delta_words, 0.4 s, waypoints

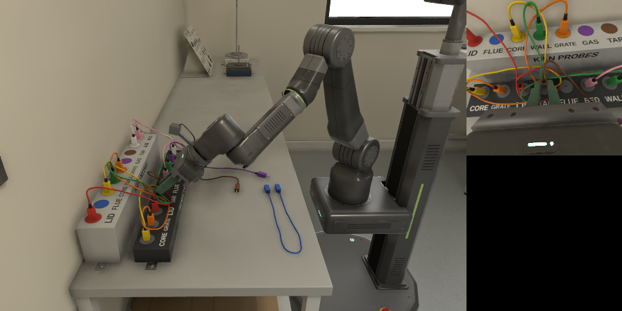R -187 488 755, -73 69 0, -1 0 100, 13. Base. Camera 567, 0 46 89, 100 0 0

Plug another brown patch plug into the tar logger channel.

R left 1 down 5 near 1 tipaway 0 close 13 B500500500
